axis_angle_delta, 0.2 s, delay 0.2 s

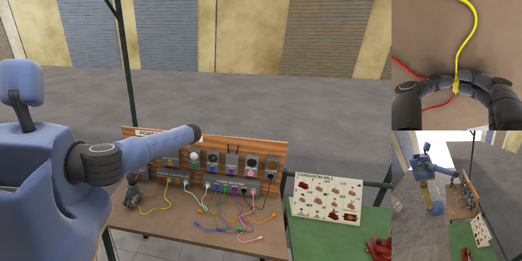R 572 -73 5, 7 12 -99, -86 51 0, 7, tips 0 -18 159, 15 9 160, -15 14 160. Base. Camera -585 -667 1197, 88 12 -46, 13 -99 -1

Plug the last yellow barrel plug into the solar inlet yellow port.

position: 0.0 0.0 -0.1; gripper: 0.0; thumb: 0.0 0.4 -0.2; index: 0.0 -0.5 -0.1; middle: 0.0 -0.2 -0.1
base: 0.0 0.0 0.0
